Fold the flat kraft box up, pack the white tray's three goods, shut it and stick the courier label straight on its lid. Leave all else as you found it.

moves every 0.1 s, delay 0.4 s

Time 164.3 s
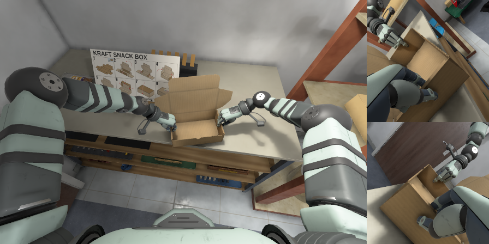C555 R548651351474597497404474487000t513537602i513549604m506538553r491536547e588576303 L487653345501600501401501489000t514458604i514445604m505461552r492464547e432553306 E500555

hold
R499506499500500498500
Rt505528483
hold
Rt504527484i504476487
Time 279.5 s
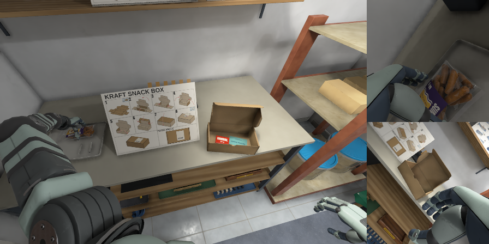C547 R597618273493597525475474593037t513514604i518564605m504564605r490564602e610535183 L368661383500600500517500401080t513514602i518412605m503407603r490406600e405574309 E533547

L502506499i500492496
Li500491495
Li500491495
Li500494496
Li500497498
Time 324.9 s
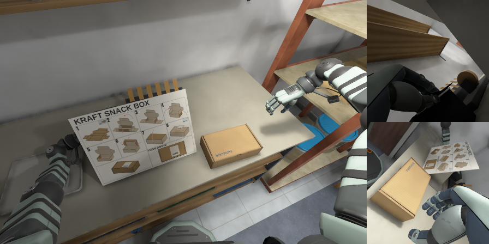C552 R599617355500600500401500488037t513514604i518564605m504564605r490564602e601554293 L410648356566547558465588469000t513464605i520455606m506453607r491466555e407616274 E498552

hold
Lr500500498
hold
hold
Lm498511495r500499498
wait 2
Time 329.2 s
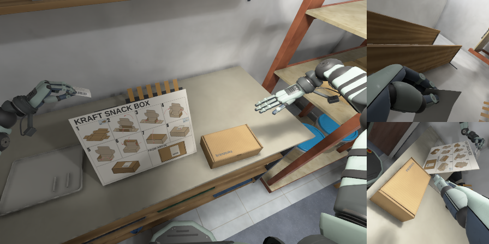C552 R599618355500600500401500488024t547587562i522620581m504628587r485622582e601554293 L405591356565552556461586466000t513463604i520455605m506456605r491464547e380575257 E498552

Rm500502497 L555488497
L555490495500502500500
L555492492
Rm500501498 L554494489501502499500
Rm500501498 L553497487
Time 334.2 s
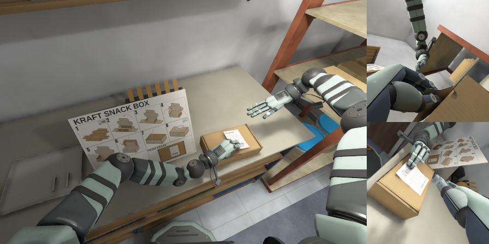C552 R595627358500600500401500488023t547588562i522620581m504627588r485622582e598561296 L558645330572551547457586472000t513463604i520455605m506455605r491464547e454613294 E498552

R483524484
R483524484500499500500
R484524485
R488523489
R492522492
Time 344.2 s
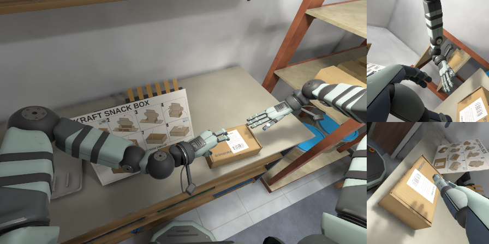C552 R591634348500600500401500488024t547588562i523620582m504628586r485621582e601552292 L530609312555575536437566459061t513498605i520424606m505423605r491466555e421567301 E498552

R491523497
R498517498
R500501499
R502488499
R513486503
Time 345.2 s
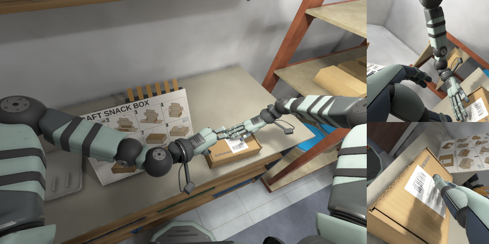C552 R577648346500600500401500488024t547588562i523620582m504629586r485622582e598556295 L529606311554577535436564458061t513498605i520424606m505423605r491466555e421561300 E498552

R499498499
R501484498
R513472500
R525465500
R532462501
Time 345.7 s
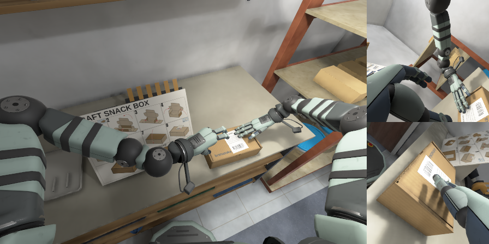C552 R586651349500600500401500488025t547588562i523620582m504630584r485622582e599564296 L529606311554577535436564458061t513498605i520424606m505423605r491466555e420561300 E498552

R534462501
R534463501
R533464501
R532463501
R530465500
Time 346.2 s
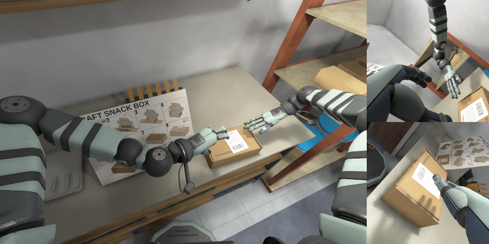C552 R595638349500600500401500488024t547588562i523620582m504629586r485622582e602558292 L529606311554577535436564458061t513498605i520424606m505423605r491466555e421561300 E498552

R519479499
R505493498
hold
hold
hold
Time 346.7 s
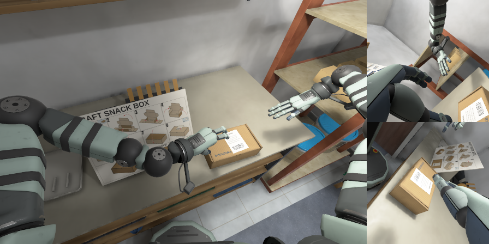C552 R613618350500600500401500488024t547588562i523620582m504629586r485622582e604560291 L529606311554577535436564458061t513498605i520424606m505423605r491466555e420561300 E498552

hold
hold
hold
L499499498
hold
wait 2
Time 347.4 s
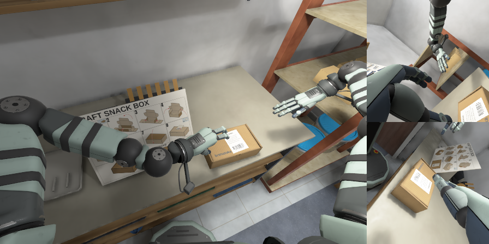C552 R615617350500600500401500488024t547588562i523620582m504629586r485622582e604561291 L529606311554577535436564458061t513498605i520424606m505423605r491466555e420561300 E498552

R499498498
hold
hold
hold
hold
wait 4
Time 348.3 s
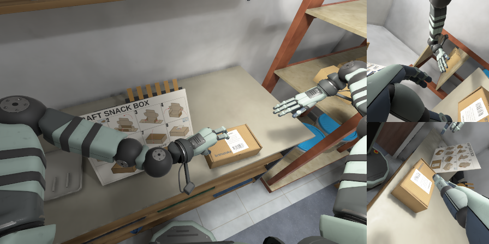C552 R615617351500600500401500488024t547588562i523620582m504629586r485622582e604561292 L529606311554577535436564458061t513498605i520424606m505423605r491466555e420561300 E498552

hold
hold
hold
hold
hold
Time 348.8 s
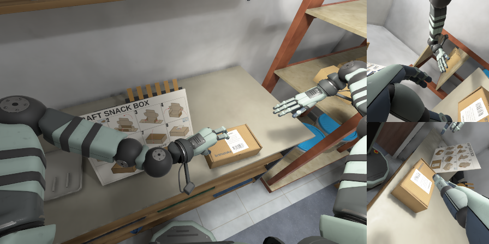C552 R615617351500600500401500488024t547588562i523620582m504629586r485622582e604561292 L529606311554577535436564458061t513498605i520424606m505423605r491466555e420561300 E498552

done
